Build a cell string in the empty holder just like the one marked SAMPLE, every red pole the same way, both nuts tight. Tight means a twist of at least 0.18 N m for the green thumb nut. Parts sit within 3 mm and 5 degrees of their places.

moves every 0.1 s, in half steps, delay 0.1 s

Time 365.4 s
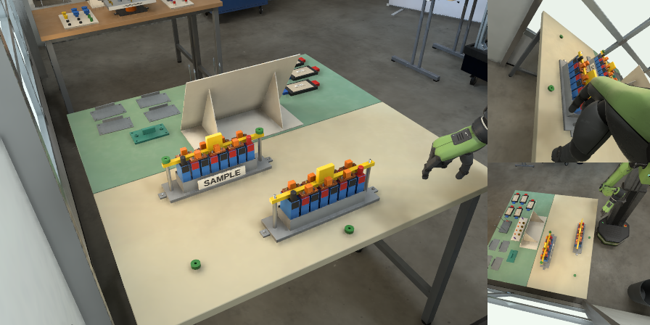C537 R612665457504598521400503508043t515507624i515586626m507544574r490540566e675656495

B553500504
B559500505
B564500506
B566501506
B566500506
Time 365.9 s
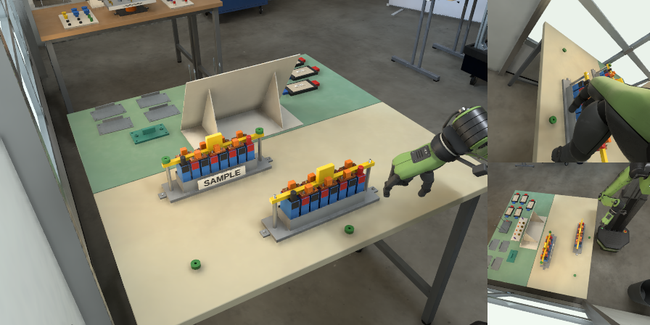C537 R583666442504598521400503506043t515507624i515586626m507544574r490540566e648656482

B563500504
B559500504
B552500505
B544500504
B534500503
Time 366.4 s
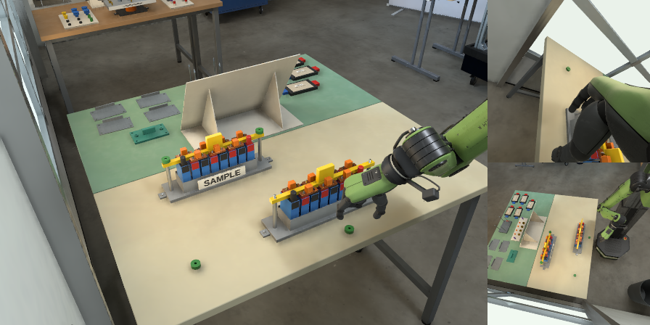C537 R554666425504598521400503504043t515507624i515586626m507544574r490540566e618656466

B522500502
B510500501
B503500493
B500500478
R502498502 B501500460
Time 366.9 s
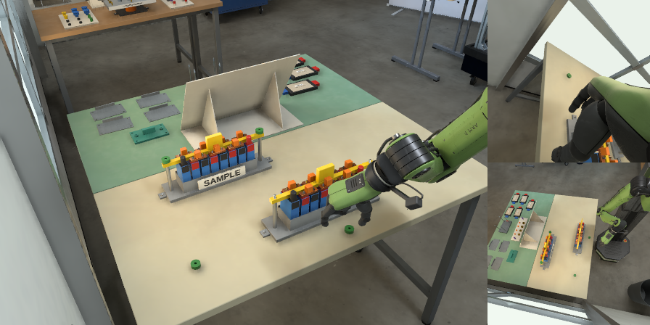C537 R547666422504598521400503505043t515507624i515586626m507544574r490540566e608656461

R500500502 B502500446
B503500437
B503500433
B503500434
B503500440
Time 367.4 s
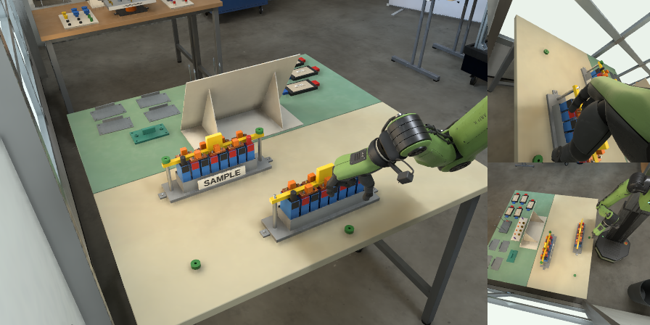C537 R555666446508598520404503526043t515507624i515586626m507544574r490540566e621656470

R500500500 B502500452
B501500466
B501500484
R498498498
hold
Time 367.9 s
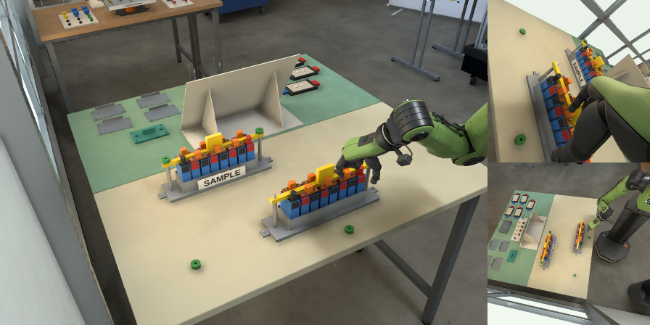C537 R562666460511598518408503539043t515507624i515586626m507544574r490540566e633656476

hold
hold
hold
R502524500496500504500t500506500i500496500
R502550498493498507500t500511500i500491500
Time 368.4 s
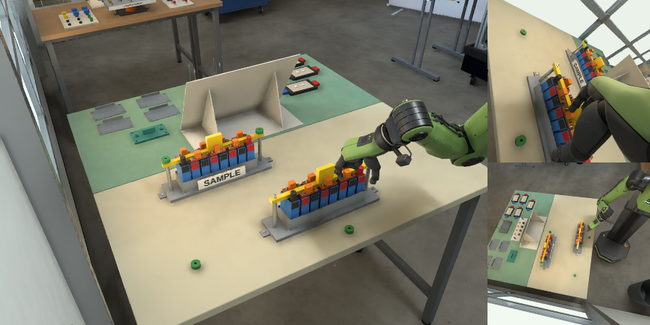C537 R561666459510598518408503538042t515508624i515586626m507544574r490540566e632656475

R504568500491496509500t500511500i500490500
R504576502489496511500t501500500i500500499
R504584500487496511500t501507499i501493499m500500499r500500499
R504588500485494509500t500502500i500496500m500500501r499500500
R504594500487494507500t499499500i500499500r500500501
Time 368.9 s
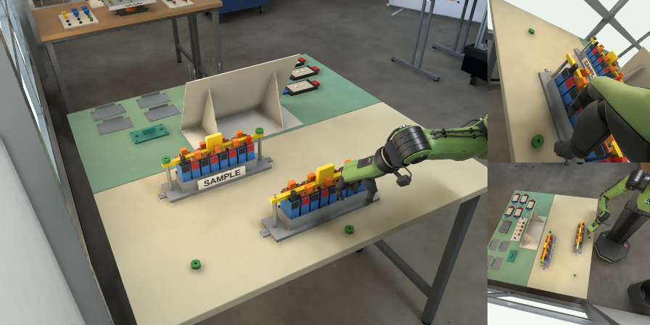C537 R562686459502600509406499535025t516519624i515575625m507544573r490540566e648653479

R502596500488496505500t500506499i501494499m499500500r500500499
R500582500490498501500t500501500i500499500m499500500r501500500
R500562500494498501500
R500544500r500500501
R500528500498498500500
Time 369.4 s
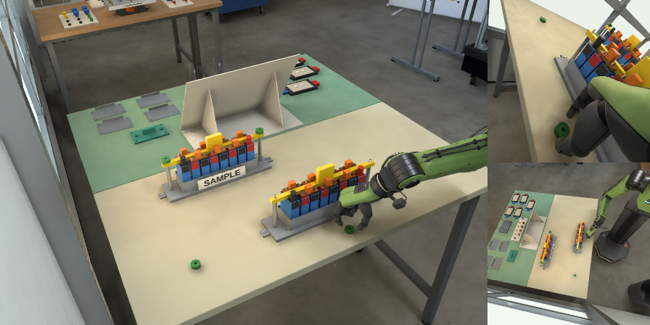C537 R562707459500600500405500532023t515521624i515573625m506544574r491540566e656654475

R500514500
hold
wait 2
Rt500505500i500495500
hold
Rt500505500i500495500
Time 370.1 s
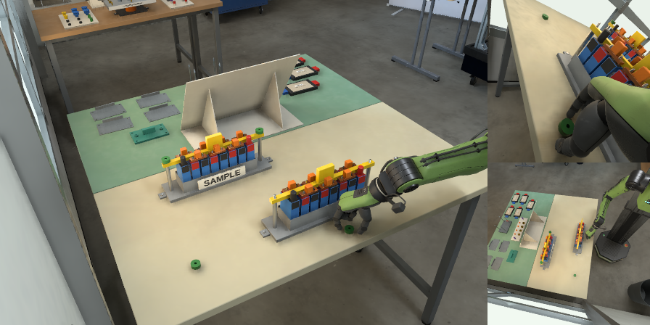C537 R562710459500600500405500532022t515521624i515572626m506544574r490540566e657655474

Rt500504500i500495500
Rt500504500i500495500
Rt500504500i500494500
Rt500501500i500499500
Rt500504499i500495499r500500499
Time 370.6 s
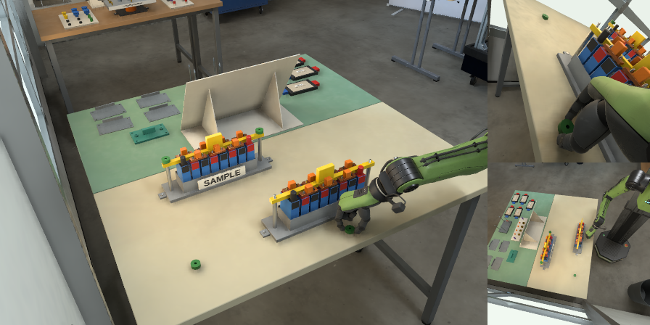C537 R562710459500600500405500532012t515527625i516566626m506544574r490540566e657655474

Rt500508498i501491497m501500497r500500497
Rt500511497i501488496
Rm500500497r500500497
Rt501513497i502488497m500500497r500500497
R500494498m500500497r500500497
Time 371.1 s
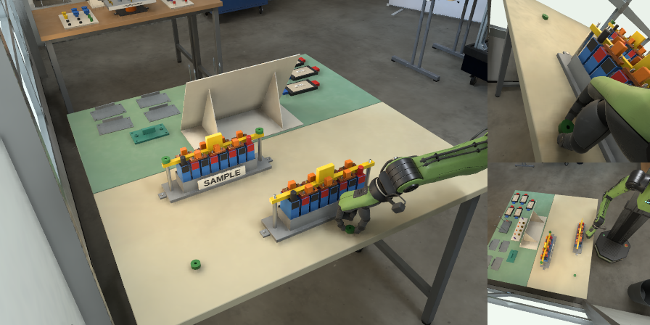C537 R562710459500600500405500532011t515528624i515564625m507544571r490540563e657655474

R500482498502502500500m500500497r500500497
R500456500m500500497r500501497
R500428498504502504500t501513496i501487496m500500497r500501497
R502432498504502504500m500500497
R502464500
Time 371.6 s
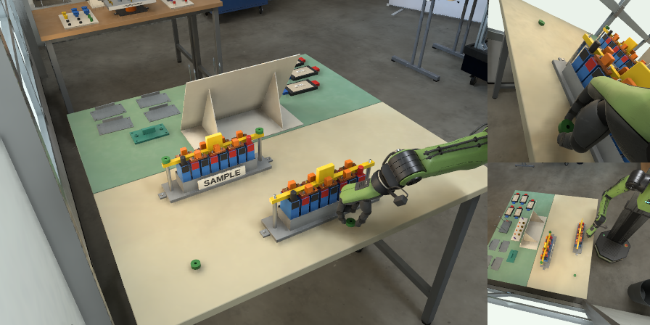C537 R562701459498600501406498533010t515529624i515564626m507544566r490541558e656653477

Rm500501498r500501499
R500500498
hold
R500496500i502487496m500500499r500501499
R500486500e500488498
R500472500e500472498
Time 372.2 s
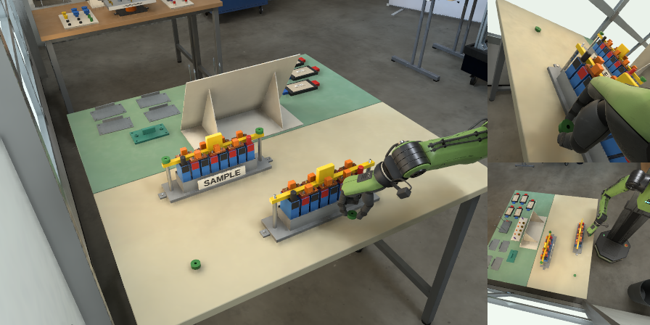C537 R562696459498600503406497533010t515529624i515564625m507545563r490542556e655652479

R500460500e500460498
R500450500e498456502
R500446500e498454502
R500448500e498456502
R500452500e498456500
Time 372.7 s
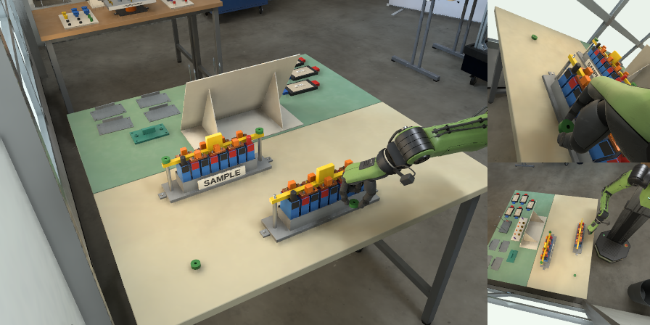C537 R562685459498600503406497534010t515529624i515564625m507545563r490543556e655642479

R500454500e498456500
R500454500e500456500
R500458500e500456500
R500456500e500456500
R500456502e500456500
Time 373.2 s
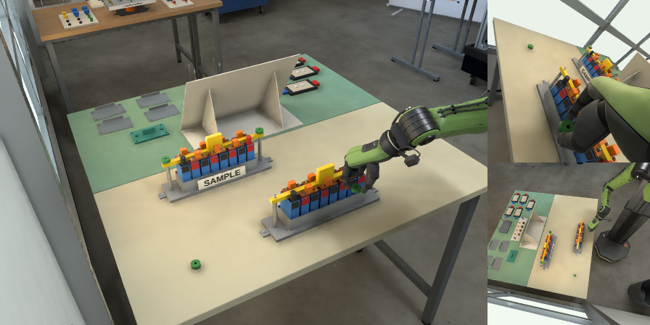C537 R562672459498600503406497533010t515529624i515564625m507545563r490543556e655629479

R500462500e500458498
R500476500e502468496
hold
hold
hold
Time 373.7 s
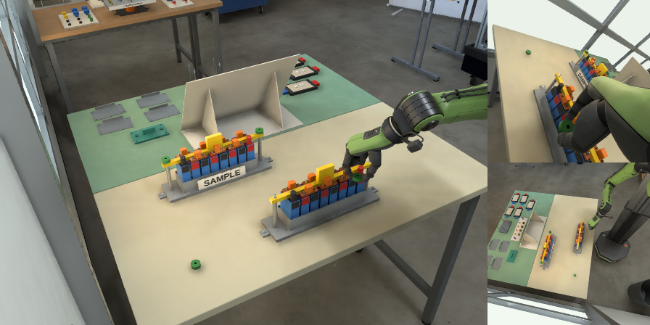C537 R562664459498600503406497533010t515529624i515564625m507545563r490543556e655620479

hold
R502498502
R507498515500508498500
R513498531498518498500
R518498547498526498500
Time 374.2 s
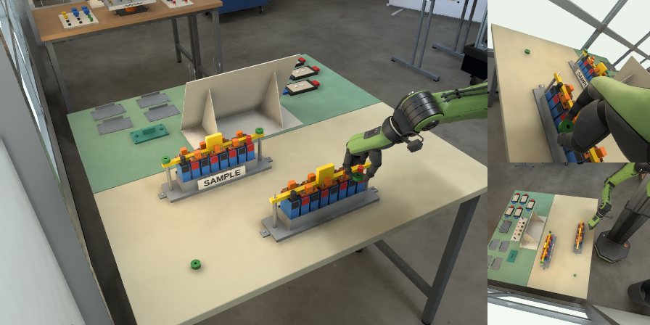C537 R563664460498600503407498535010t515529624i515564625m507545563r490543556e655619480

R523498556498530500500
R526498560500532500500
R525498558500532500500
R525498556500534500500
R527498556502534502500t500512497
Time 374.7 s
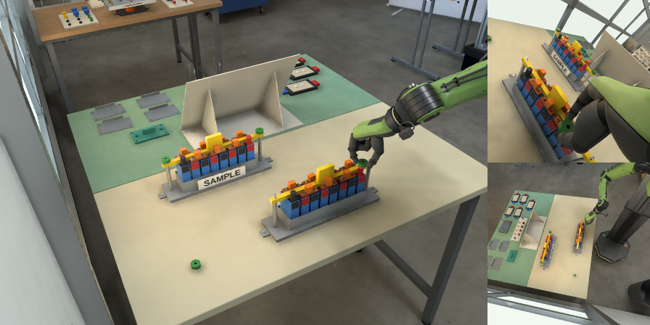C537 R569664474499600501420499559010t515529624i515564625m507545563r490543556e656608493

R529498556502532502500
R531500555502532504500
R531500555504534504500
R529500552504532504500
R526500542504528504500
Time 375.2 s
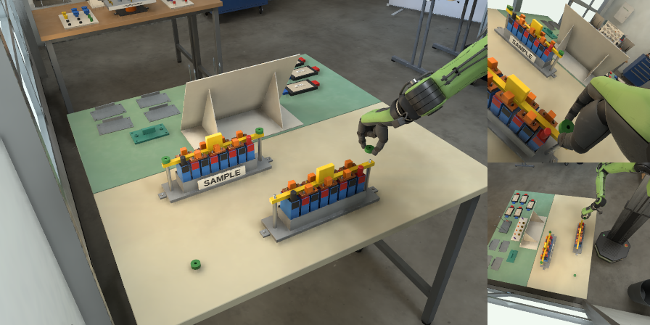C537 R577664490497600504442495581011t515529624i515564625m507545563r490543556e655596503

R521500534504522504500
R512498519
hold
hold
hold
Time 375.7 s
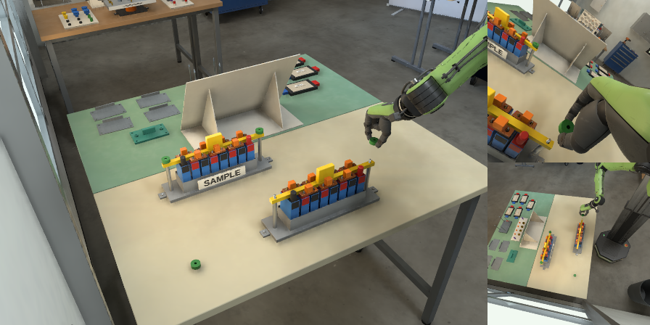C537 R581664497495600507455492589011t515529624i515564625m507545563r490543556e655590507

R498510500500492498500
R498520500498482496500
R498530500495474494500
R498534502494474497500
R498534502496496498500
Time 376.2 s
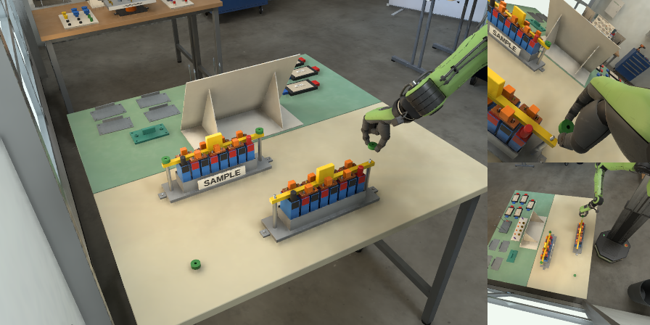C537 R581669497498600504443495582011t515529624i515564625m507545563r490543556e655590507

R498530502498518498500
R498524498498524498500
R500518498498516498500
R500510500498508500500
hold
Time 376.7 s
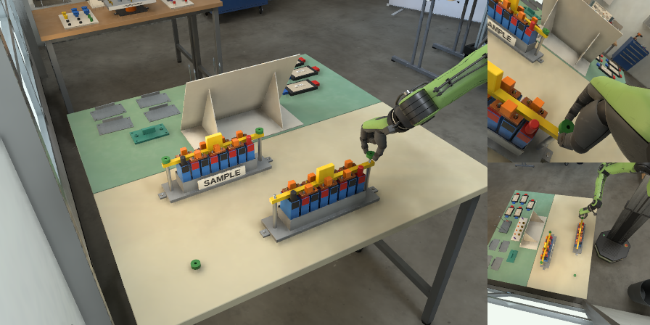C537 R581676497499600501452499588011t515529624i515564625m507545563r490543556e658600500

hold
hold
R500498498
hold
hold
R502498500
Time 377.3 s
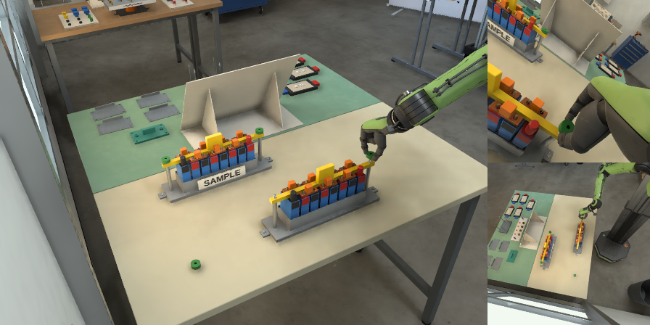C537 R580676497499600501453499588011t515529624i515564625m507545563r490543556e658600500

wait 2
R500500498
hold
R500502500500502500500
R498506500500504498500
R498510498
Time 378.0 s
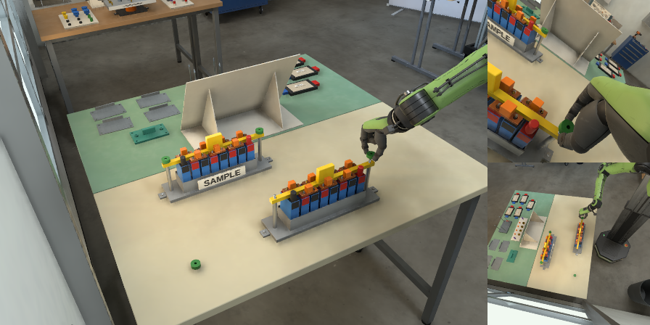C537 R581676497499600501453499588011t515529624i515564625m507545563r490543556e658600500

R500510498498502498500
R500508500498502500500
R500508502
R500512502500502498500
R500498500500500500500
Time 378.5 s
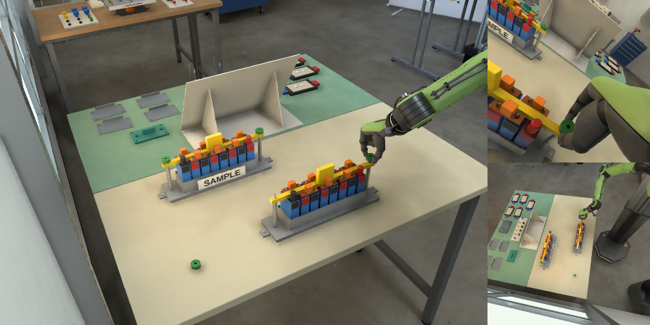C537 R580678497500600500455500589011t514529624i515564625m507545563r490543556e658603498

R500492498500500502500
hold
Rt502514496
hold
hold
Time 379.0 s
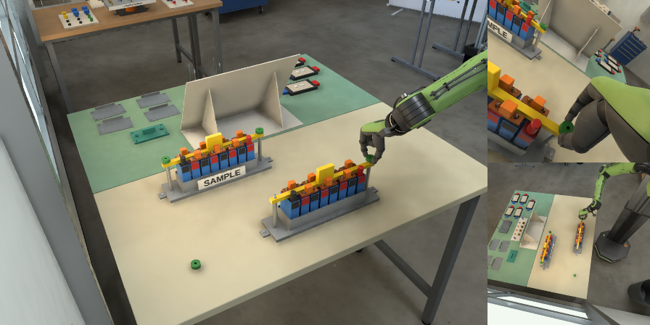C537 R580678497499600500456500590010t514529624i515563625m507545562r490543556e658603498

Rt501509498i502491498
Rt500502499i500497499
Rt500499500i500501500
Rt500498500i500502500
Rt500497500i500503500
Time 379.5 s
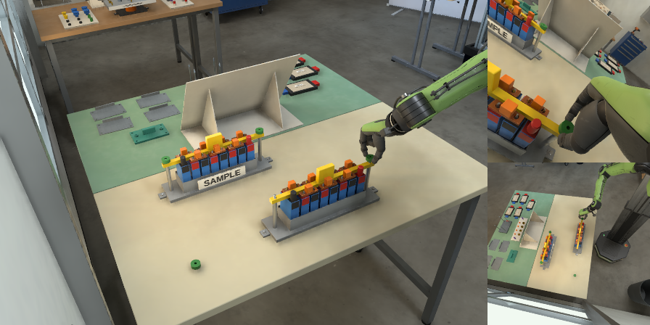C537 R580678497500600500456500590012t515528624i515565625m507545562r490543556e658602498

Rt500496500i500503500
Rt500497500i500503500m500500501r500500501
Rm500499506r500498505
R500500496500502498500r500499505
R494502482498502498500m500500506r500499505
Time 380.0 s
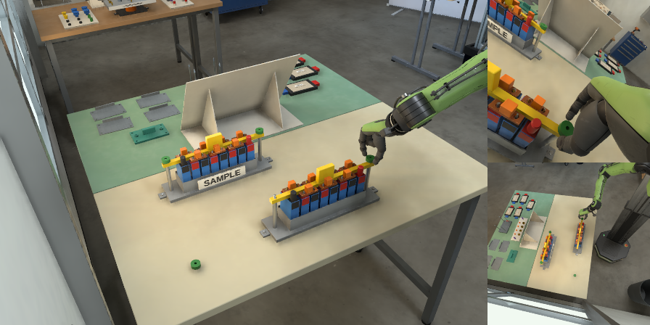C537 R580678497500600500456500590018t514524624i515569626m507544565r490542557e658602498

R496504474496500496500m500500506r500499505
R521502492498500498500m500500502r500499505
R544502518502500500500m500500502r500499503
R530502541504500502500m500500502
R494500543506500503500i500493499
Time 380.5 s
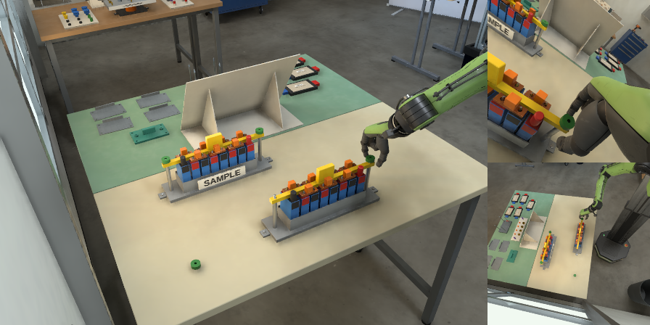C537 R584679496501600499456501590021t514524624i515575626m507544572r490540566e659602498

R459500516i500498499
R446500483500500500500
R472498456496500498500t504502500i500501500
R506498455494500497500t507506500
R543500484t502503500
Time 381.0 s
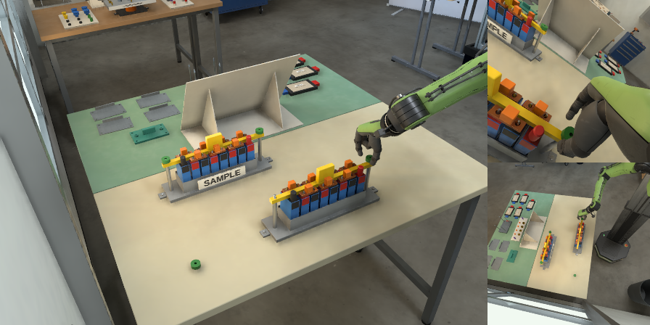C537 R578679497501600500456500590020t513522624i515569625m507544574r490540566e656606495

R554500517500500500500t500501500
R532502543504502502500i499496500
R494500543506500503500i499493499
R457500516504500502500
R446500483i500499500
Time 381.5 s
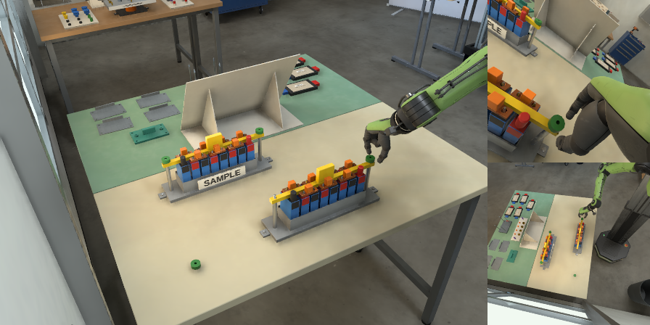C537 R584679501500600501456499590018t515524624i515570625m507544574r490540566e659599500

R470498457496500498500i500501500
R506498455494500497500t506506500
R543500484t502502500
R554500517500500500500
R532502543504502502500i499496500
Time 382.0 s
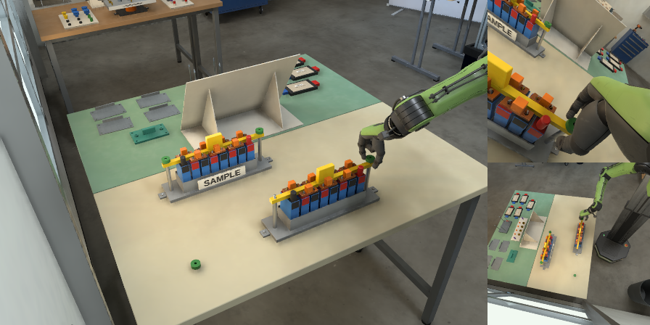C537 R581679494501600499456502590020t515524624i516574626m507544574r490540566e658605496

R492500543506500503500i500493500
R457500516504500502500t499500500i500498500
R446500481500500500500
R472498456496500498500t504502500
R508498455494500497500t507506500
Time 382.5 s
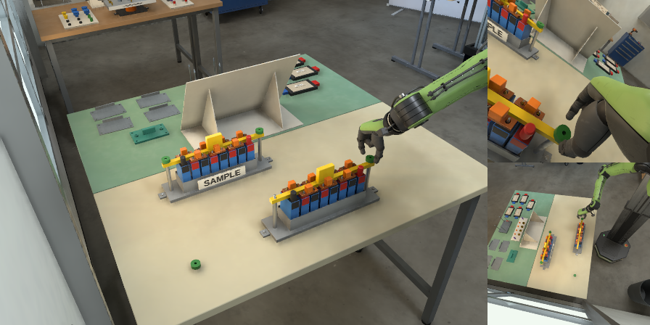C537 R579679499500600501456499590023t510519625i515569625m507544574r490540566e656604497

R543500484t502502500
R552500517500500500500
R532502543504502502500
R494500543506500503500i500493499
R459500516504500502500i500498500
